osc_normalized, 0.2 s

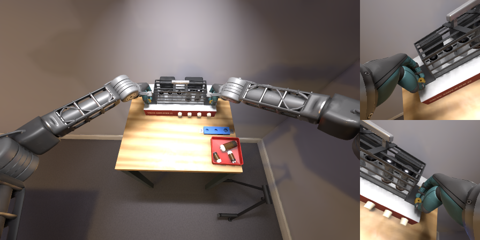R 684 -153 77, 0 10 -99, 100 -2 0, 12, tips 14 33 124, 23 60 125, 6 59 126, -11 43 56. L 686 168 77, 0 -10 -99, -100 1 0, 12, tips 15 -33 124, 24 -59 125, 6 -60 125, -10 -43 56. Head 1 59. Camera 228 1 650, 51 1 -86, 2 -100 0

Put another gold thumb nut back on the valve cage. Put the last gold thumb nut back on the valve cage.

[-0.002, 0.004, -0.007, 0.000, 0.000, 0.000, 1.00, 0.000, 0.000, 0.000, 0.000, 0.000, 0.000, 0.000, 0.000, 0.000, 0.000, 0.000, 0.000, -0.005, -0.002, 0.003, 0.000, 0.000, 0.000, 1.00, 0.000, 0.000, 0.000, 0.000, 0.000, 0.000, 0.000, 0.000, 0.000, 0.000, 0.000, 0.000, 0.000, 0.000]
